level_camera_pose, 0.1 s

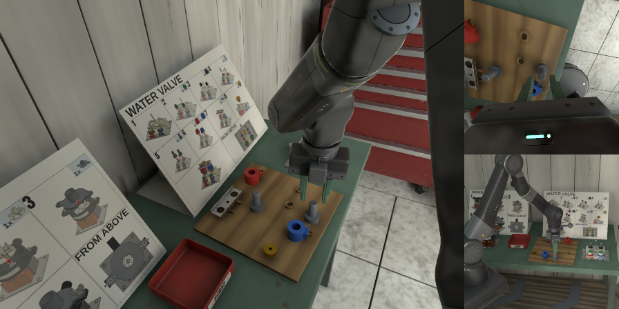R 141 510 490, 0 100 0, 97 0 -25, 33. Camera 596, -4 62 78, 100 7 0
R535627373500600500597500475033

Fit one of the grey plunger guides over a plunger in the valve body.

R535631373500600500597500475033
